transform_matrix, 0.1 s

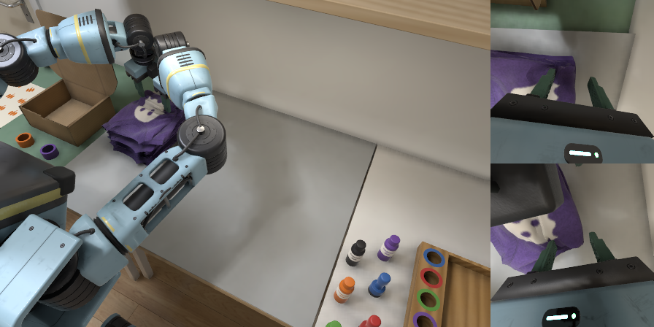R 637 -74 116, 16 19 -97, 97 -22 12, 63. L 659 39 119, 17 18 -97, 96 -23 13, 63. Base. Camera -9 -615 743, 61 29 -74, 44 -90 2
right matrix: 0.189 0.969 0.159 0.637 0.956 -0.219 0.194 -0.074 0.223 0.115 -0.968 0.116; gripper: 0.063
left matrix: 0.203 0.964 0.171 0.659 0.955 -0.233 0.183 0.039 0.217 0.126 -0.968 0.119; gripper: 0.063
base: 0.000 0.000 0.000

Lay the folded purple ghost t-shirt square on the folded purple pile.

right matrix: 0.187 0.968 0.168 0.637 0.956 -0.219 0.195 -0.074 0.225 0.124 -0.966 0.121; gripper: 0.066
left matrix: 0.203 0.964 0.171 0.658 0.953 -0.235 0.192 0.039 0.225 0.124 -0.966 0.124; gripper: 0.066
